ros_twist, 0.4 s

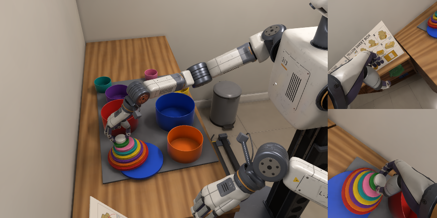R 735 -124 122, -6 5 -100, 100 0 -6, 40, tips 15 21 124, 24 75 125, 7 76 125, -10 40 63, -21 39 57. L 500 340 273, 0 0 -100, -100 0 0, 62, tips 15 -8 124, 21 -85 126, 4 -85 125, -12 -87 121, -27 -88 109. Base. Camera 689 682 935, -13 -75 -64, -98 18 -1

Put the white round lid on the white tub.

right_twist: {linear: {x: -0.001, y: 0.000, z: 0.046}, angular: {x: 0.00, y: 0.00, z: 0.00}}
right_gripper: {position: 0.024}
right_thumb: {thumb_x: 0.000, thumb_y: 0.000, thumb_z: 0.000}
right_index: {index_x: 0.000, index_y: -0.003, index_z: -0.001}
right_middle: {middle_x: -0.002, middle_y: -0.003, middle_z: -0.001}
right_ring: {ring_x: 0.000, ring_y: -0.001, ring_z: -0.011}
right_little: {little_x: 0.001, little_y: 0.000, little_z: -0.007}
left_twist: {linear: {x: 0.000, y: 0.000, z: 0.000}, angular: {x: 0.00, y: 0.00, z: 0.00}}
left_gripper: {position: 0.062}
left_thumb: {thumb_x: 0.000, thumb_y: 0.000, thumb_z: 0.000}
left_index: {index_x: 0.000, index_y: 0.000, index_z: 0.000}
left_middle: {middle_x: 0.000, middle_y: 0.000, middle_z: 0.000}
left_ring: {ring_x: 0.000, ring_y: 0.000, ring_z: 0.000}
left_little: {little_x: 0.000, little_y: 0.000, little_z: 0.000}
cmd_vel: {linear: {x: 0.000, y: 0.000}, angular: {z: 0.000}}
